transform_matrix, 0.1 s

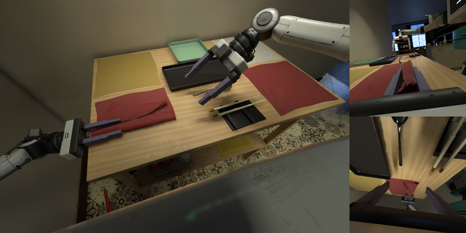R 473 -203 84, 1 71 -71, -100 0 -1, 126. L 434 98 15, 0 -100 0, -100 0 0, 39. Base. Head -17 54. Camera 139 -22 423, 56 -17 -81, -30 -96 0
right matrix: 0.001 -1.000 0.007 0.473 -0.709 0.004 0.705 -0.203 -0.705 -0.006 -0.709 0.084; gripper: 0.126
left matrix: -0.003 -1.000 0.000 0.434 0.000 0.000 -1.000 0.098 1.000 -0.003 0.000 0.015; gripper: 0.039
base: 0.000 0.000 0.000
head: -0.300 0.949

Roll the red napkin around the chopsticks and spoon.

left matrix: -0.003 -1.000 0.000 0.434 0.000 0.000 -1.000 0.098 1.000 -0.003 0.000 0.014; gripper: 0.035
